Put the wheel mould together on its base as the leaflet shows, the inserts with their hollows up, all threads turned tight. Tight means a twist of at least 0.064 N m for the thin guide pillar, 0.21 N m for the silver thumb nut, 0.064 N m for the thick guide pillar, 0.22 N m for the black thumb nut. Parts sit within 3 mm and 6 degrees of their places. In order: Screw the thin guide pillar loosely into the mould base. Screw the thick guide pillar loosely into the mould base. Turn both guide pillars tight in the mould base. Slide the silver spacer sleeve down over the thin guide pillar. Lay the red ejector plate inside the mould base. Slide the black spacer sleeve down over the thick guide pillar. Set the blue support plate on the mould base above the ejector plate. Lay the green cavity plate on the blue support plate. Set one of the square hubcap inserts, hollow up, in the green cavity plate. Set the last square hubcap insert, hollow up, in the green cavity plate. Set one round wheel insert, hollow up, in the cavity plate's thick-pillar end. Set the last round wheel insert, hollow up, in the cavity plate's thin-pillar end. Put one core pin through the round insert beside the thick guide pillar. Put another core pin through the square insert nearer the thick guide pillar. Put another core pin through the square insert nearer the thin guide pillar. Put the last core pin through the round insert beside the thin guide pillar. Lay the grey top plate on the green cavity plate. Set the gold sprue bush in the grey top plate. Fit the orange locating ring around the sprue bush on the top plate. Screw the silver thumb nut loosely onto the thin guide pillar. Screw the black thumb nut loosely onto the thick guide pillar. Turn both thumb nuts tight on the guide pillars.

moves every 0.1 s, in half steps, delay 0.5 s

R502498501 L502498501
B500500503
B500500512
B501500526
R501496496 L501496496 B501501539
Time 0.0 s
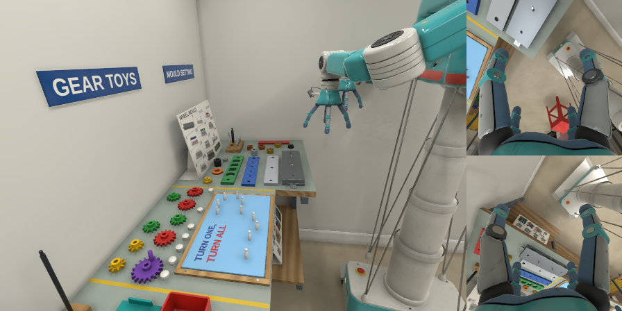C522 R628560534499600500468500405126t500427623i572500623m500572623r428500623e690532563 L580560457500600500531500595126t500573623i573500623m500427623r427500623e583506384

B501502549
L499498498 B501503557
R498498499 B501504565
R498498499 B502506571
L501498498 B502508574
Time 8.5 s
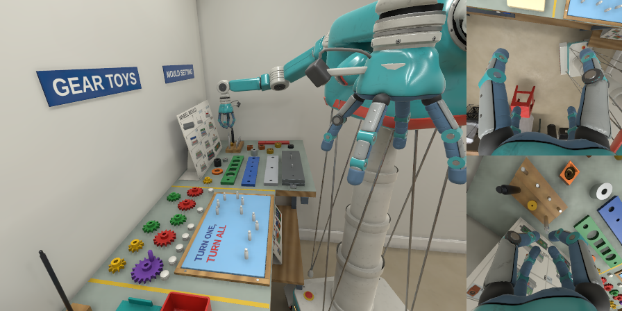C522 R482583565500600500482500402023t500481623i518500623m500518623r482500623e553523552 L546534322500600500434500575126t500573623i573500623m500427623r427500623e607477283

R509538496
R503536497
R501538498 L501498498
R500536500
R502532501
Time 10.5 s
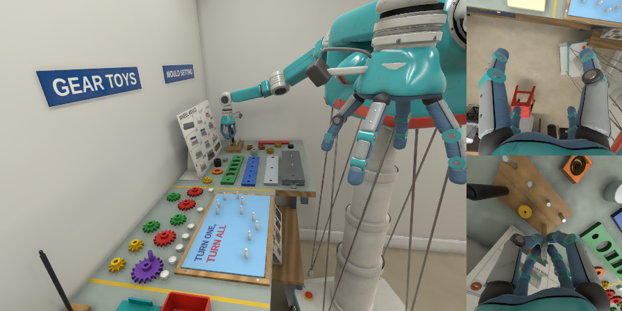C522 R483599565499600500481499402010t500489623i512500623m500513623r487500623e552529547 L546534322500600500434500575126t500573623i573500623m500427623r427500623e607477283

Rt500526480i466500469m500464469r535500469
R502492501i467500471
R502476501t500524482i469500473
R502458499500498500500t500523482
R506446495
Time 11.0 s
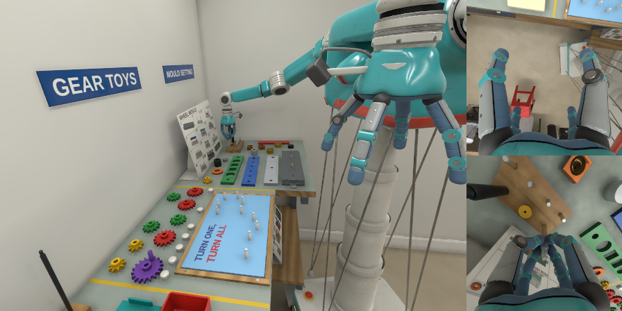C522 R483599565499600500481499402006t500492623i509500622m500511623r490500623e552529547 L546534322500600500434500575126t500573623i573500623m500427623r427500623e607477283

R512444487500496500500
R523462469500482500500
R535484450500470500500
R545494438498464499500
R547494437498462499500
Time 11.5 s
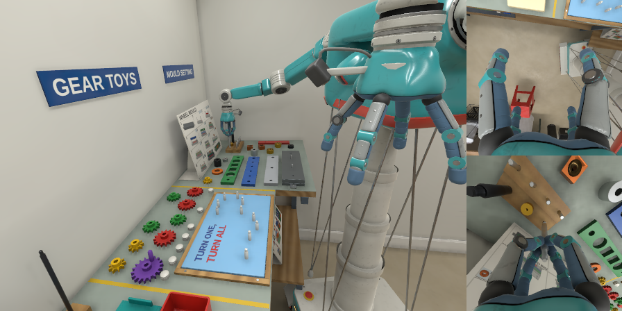C522 R483593564499600500482499402005t500493622i508500622m500511623r490500622e553528549 L546534322500600500434500575126t500573623i573500623m500427623r427500623e607477283

R546496434498462499500
R546496434500464500500
R546494434500464500500
R546494434498462499500
R546496434498462499500t500523483m499464469
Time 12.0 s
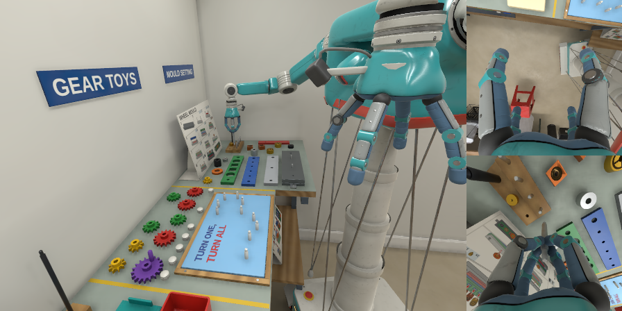C522 R492587551499600499508500400005t500493622i508500622m500511623r490500622e566530557 L546534322500600500434500575126t500573623i573500623m500427623r427500623e607477283

R548496435500464500500
R546494434500464500500
R545494436498462499500
R545496436498462499500i469501474m499464468r535501469
R545496436500464500500e505514491
